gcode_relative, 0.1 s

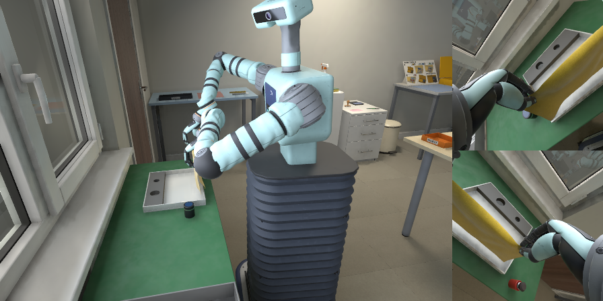R 405 -223 175, -9 -1 -100, 99 11 -9, 0, tips 13 35 102, 17 46 104, 3 47 104. L 383 -27 169, -9 0 -100, -99 -11 9, 0, tips 13 -35 103, 17 -47 105, 3 -47 104. Base. Camera 298 951 643, -4 -92 -40, -100 6 -3

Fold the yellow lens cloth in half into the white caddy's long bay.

T1 G91 G1 X6.5 Y-0.1 Z-16.0 A-0.2 B1.1 C0.0 S0.0
T2 G91 G1 X6.0 Y0.5 Z-15.9 A0.1 B1.1 C0.0 S0.0
